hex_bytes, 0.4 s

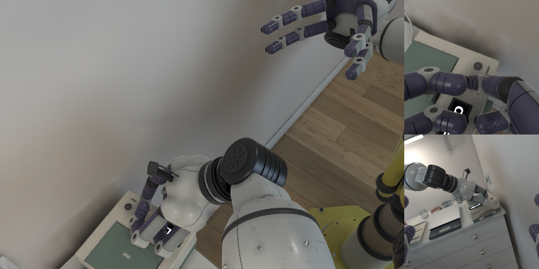R 250 568 670, -74 11 -67, -61 32 72, 202, tips 29 -117 235, 29 116 235, -29 116 235, -29 -116 235. L -134 783 360, -66 74 11, 16 0 99, 0, tips 1 -1 234, 29 -18 173, -29 -18 173, -29 18 173. Camera 901, 0 80 59, 100 0 0

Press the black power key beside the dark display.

8007FF8008008008000008008008008008008008008008008008008008468027B7800800800FFF800800800800800800800800800800800800
